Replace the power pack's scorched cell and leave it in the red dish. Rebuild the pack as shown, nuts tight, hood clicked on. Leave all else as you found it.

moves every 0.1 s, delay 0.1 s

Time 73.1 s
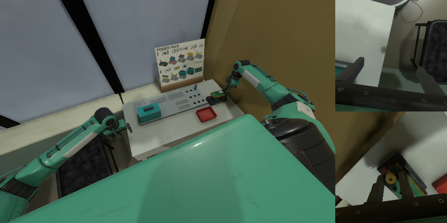C557 R619663410500600499480499402030e629593319 L430665318500600499408500460110e369615248

R500497499501505500500
R500498499501525500500
R500498499500546500500
R500498499500556500500
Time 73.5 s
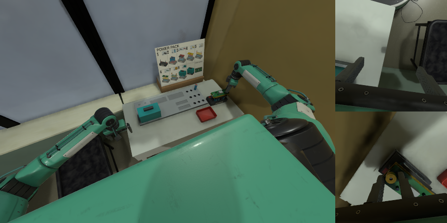C557 R619663411500600500447500416030e628594319 L430665318500600499408500460110e369615248

R501498499500558500500
R500499498500559500500
R500499498500559500500
R499498498500558500500e495507501
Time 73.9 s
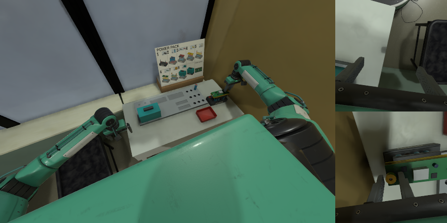C557 R619663411500600500400500498030e627598318 L430665318500600499408500460110e369615248

R499499499500558500500
R499499499500558500500
R500498498500558500500
R500498498501558500500
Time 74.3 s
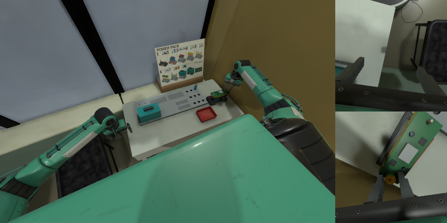C557 R619663411500600499426500567030e624602318 L430665318500600499408500460110e369615248

R500499498501558500500
R499499499500558500500
R499498499500559500500
R499498499500558500500
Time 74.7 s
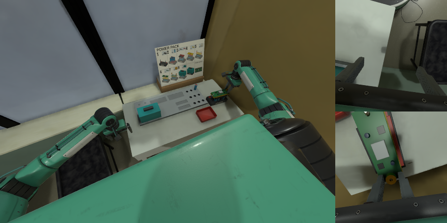C557 R619662411500600500515500599030e620607317 L430665318500600499408500460110e369615248

R500499498500558500500e489511502
R500499499500558500500
R500499499500555500500
R499499498501534500500
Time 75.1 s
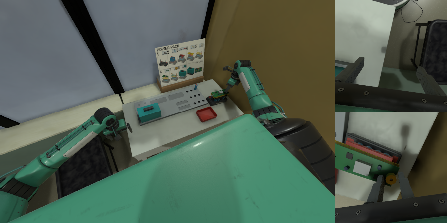C557 R619662411500600499578501563030e615612318 L430664318500600499408500460110e369615248

R499499498500512499500
R500498498500502499500
hold
hold
